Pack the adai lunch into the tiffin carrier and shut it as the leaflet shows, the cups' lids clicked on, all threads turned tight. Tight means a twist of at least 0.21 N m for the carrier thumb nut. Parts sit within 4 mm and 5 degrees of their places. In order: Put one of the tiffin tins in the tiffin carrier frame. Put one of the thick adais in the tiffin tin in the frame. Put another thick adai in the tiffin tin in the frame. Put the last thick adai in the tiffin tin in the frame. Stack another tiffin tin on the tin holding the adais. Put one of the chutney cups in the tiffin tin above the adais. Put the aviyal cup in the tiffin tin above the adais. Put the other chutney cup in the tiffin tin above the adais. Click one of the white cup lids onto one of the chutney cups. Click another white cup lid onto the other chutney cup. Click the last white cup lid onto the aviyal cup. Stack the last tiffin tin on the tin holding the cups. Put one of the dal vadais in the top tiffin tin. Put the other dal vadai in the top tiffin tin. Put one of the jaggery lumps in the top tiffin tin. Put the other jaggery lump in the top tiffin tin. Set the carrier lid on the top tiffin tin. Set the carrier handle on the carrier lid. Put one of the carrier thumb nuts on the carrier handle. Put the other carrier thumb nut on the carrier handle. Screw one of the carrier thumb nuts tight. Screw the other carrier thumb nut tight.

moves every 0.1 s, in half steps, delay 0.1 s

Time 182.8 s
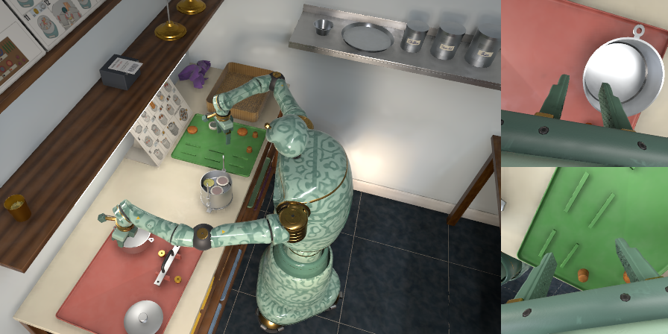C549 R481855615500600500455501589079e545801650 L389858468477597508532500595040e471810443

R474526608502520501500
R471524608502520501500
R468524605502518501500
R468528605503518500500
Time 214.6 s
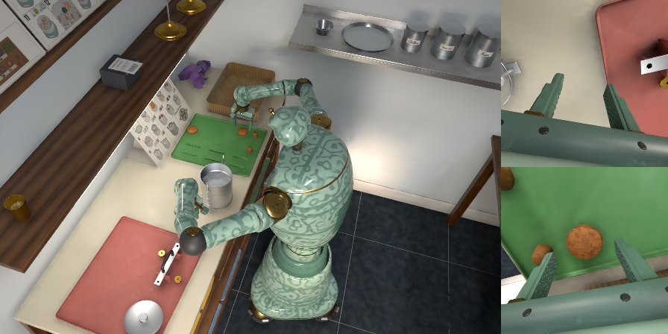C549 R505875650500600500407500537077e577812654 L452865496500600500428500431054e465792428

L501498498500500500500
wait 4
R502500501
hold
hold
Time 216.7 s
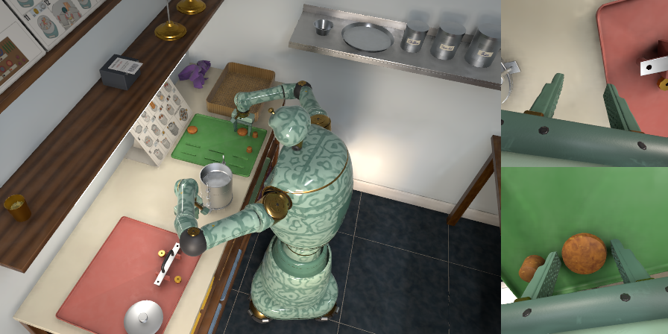C549 R506884650500600500407500537055e577816654 L452865496500600500428500430054e465792427

hold
R500494497500502500500
R501468493500504500500
R500440484500506500500
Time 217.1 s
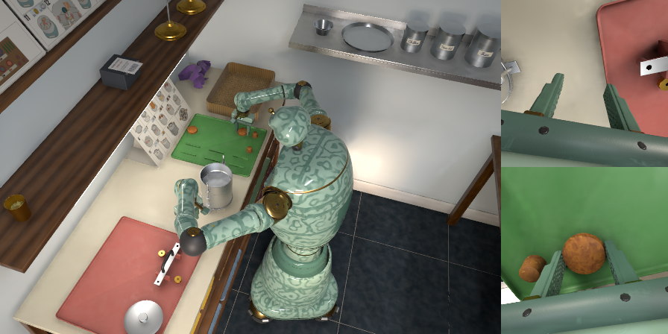C549 R505884650500600500407500538052e576816654 L452865496500600500428500430054e465792427

R498428462500510500500
R495434439500514500500
R493448432501514498500
R494460441501512498500
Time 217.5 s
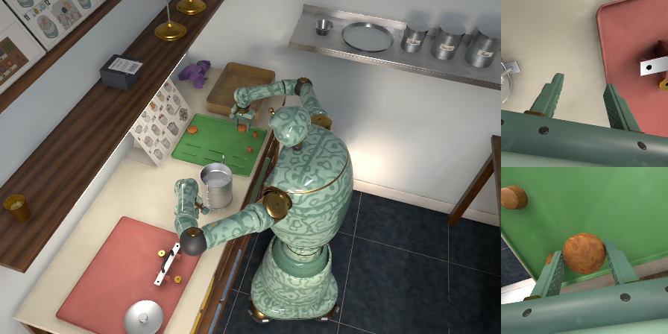C549 R505871642499600500410499544052e576811654 L452865496500600500428500430054e465792427

R498476465
R501492486498502499500
hold
R500500500
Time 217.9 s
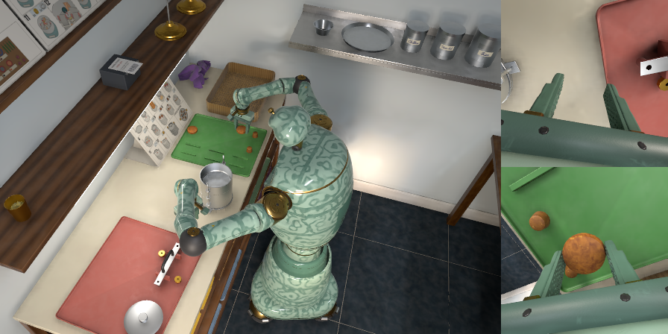C549 R504865634500600500413500549052e573808654 L452865496500600500428500430054e465792428

hold
B500500507
B500500521
B500501536
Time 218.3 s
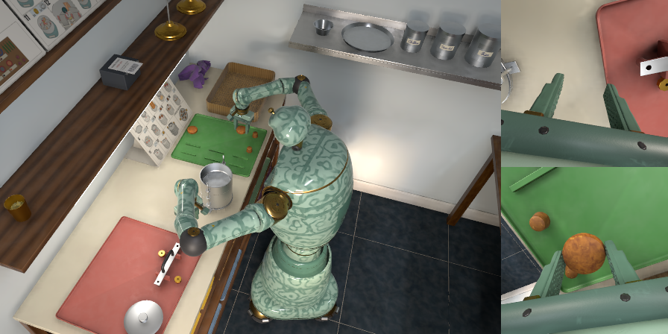C549 R503866634500600500413500549052e572808654 L452865495500600500429500430054e466792427

B501501548
B501501559
B500501568
B500501573
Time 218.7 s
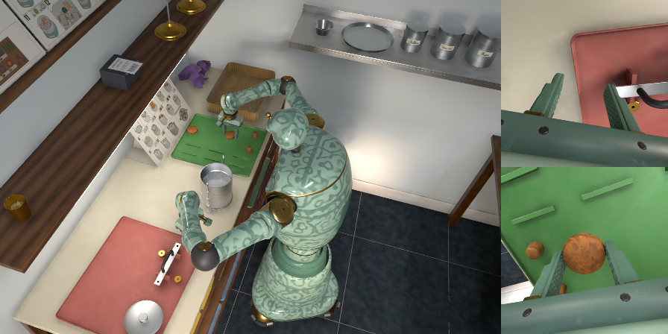C549 R484866620500600500406500534052e546808650 L456865475500600500441500419054e483792407

B501502574
B501502573
B501501569
B500501561
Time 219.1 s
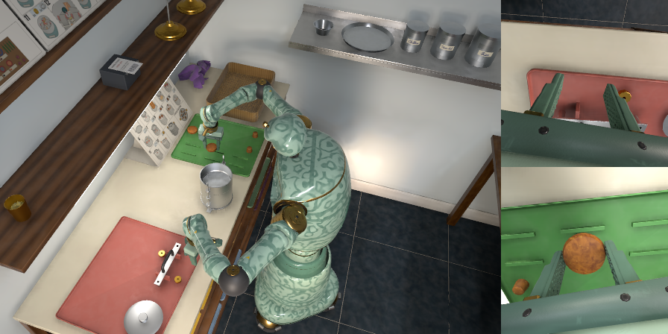C549 R465866599500600500401500516052e523808642 L465865452500600500457500410054e501792392

B500501551
B500501537
B500500523
hold
